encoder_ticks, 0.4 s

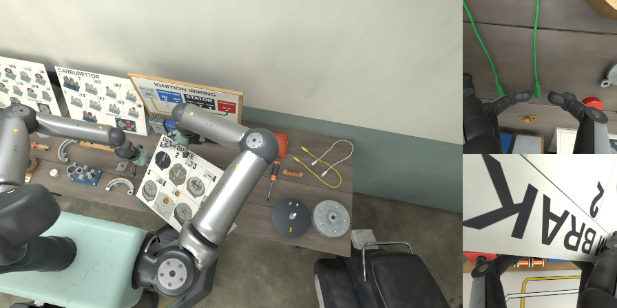R joints 104 28 -114 105 -61 3 66, 533 -92 211, 12 13 -99, -20 98 10, 23, tips 0 -22 129, 23 109 122, 0 19 131, -23 99 132. L joints 85 29 -124 104 -50 -20 70, 468 137 25, 14 -5 -99, 2 100 -5, 23, tips 0 21 129, 23 -103 129, 0 -19 130, -23 -101 131. Torso joints 847. Base. Camera 115 -355 1208, 37 7 -93, 19 -98 0
3235,2369,749,3247,1349,2079,2794,23,0,-22,129,23,109,122,0,19,131,-23,99,132,3011,2380,636,3235,1485,1819,2846,23,0,21,129,23,-103,129,0,-19,130,-23,-101,131,847,0,0,2048

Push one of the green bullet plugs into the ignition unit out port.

3236,2349,740,3252,1335,2053,2809,27,0,-22,129,23,86,140,0,23,131,-23,112,120,2984,2350,612,3183,1526,1821,2831,23,0,21,128,23,-102,129,0,-20,130,-23,-104,128,846,0,0,2048
